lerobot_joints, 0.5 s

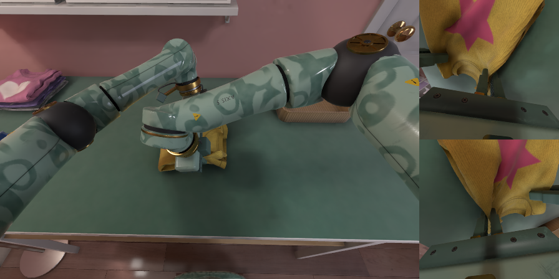R joints 106 -2 -107 99 -137 111 -21, 439 20 45, 28 -26 -92, 96 0 29, 8. L joints 84 9 -69 59 127 -118 0, 559 22 44, -27 -26 -93, 96 1 -28, 8. Torso joints 248. Base. Head 0 52. Camera 181 0 456, 62 0 -78, 0 -100 0
{"right_j1.pos": 106.4, "right_j2.pos": -2.3, "right_j3.pos": -106.9, "right_j4.pos": 99.4, "right_j5.pos": -136.9, "right_j6.pos": 110.8, "right_j7.pos": -21.0, "right_grip.pos": 7, "left_j1.pos": 83.9, "left_j2.pos": 8.7, "left_j3.pos": -69.0, "left_j4.pos": 58.9, "left_j5.pos": 126.8, "left_j6.pos": -117.5, "left_j7.pos": -0.2, "left_grip.pos": 7, "t1.pos": 248.5, "forward.pos": 0.0, "left.pos": 0.0, "turn_left.pos": 0.0, "pan.pos": -0.1, "tilt.pos": 51.6}

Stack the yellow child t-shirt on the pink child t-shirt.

{"right_j1.pos": 113.6, "right_j2.pos": -5.4, "right_j3.pos": -103.5, "right_j4.pos": 96.2, "right_j5.pos": -130.8, "right_j6.pos": 115.1, "right_j7.pos": -26.8, "right_grip.pos": 6, "left_j1.pos": 88.7, "left_j2.pos": 13.5, "left_j3.pos": -68.2, "left_j4.pos": 64.0, "left_j5.pos": 134.8, "left_j6.pos": -121.1, "left_j7.pos": 5.6, "left_grip.pos": 6, "t1.pos": 248.7, "forward.pos": 0.0, "left.pos": -0.2, "turn_left.pos": 0.0, "pan.pos": -0.1, "tilt.pos": 51.6}
